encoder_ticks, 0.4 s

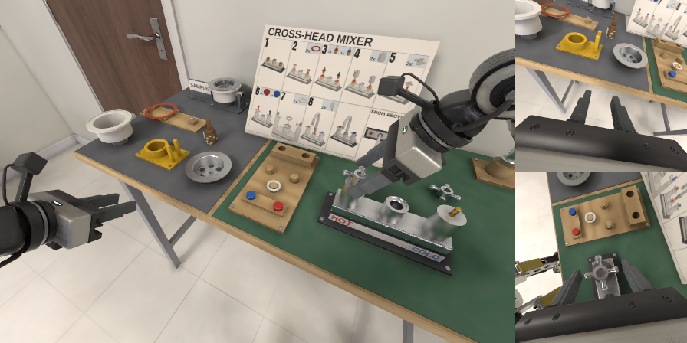R joints 45 56 -29 125 -96 92 -7, 399 -191 117, 23 40 -89, 88 -48 0, 72. L joints 55 94 -82 139 -154 27 55, 395 261 54, 73 -34 -60, -43 -90 -1, 36. Torso joints 371. Base. Head -1 44. Camera 122 -1 398, 72 -1 -69, -2 -100 0
2557,2689,1714,3465,959,3094,1963,72,2679,3122,1113,3631,300,2352,2675,36,371,0,0,2048,2036,2548

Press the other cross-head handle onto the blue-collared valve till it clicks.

2601,2723,1758,3470,1038,3138,1976,72,2679,3122,1113,3630,300,2352,2675,36,371,0,0,2048,2036,2548
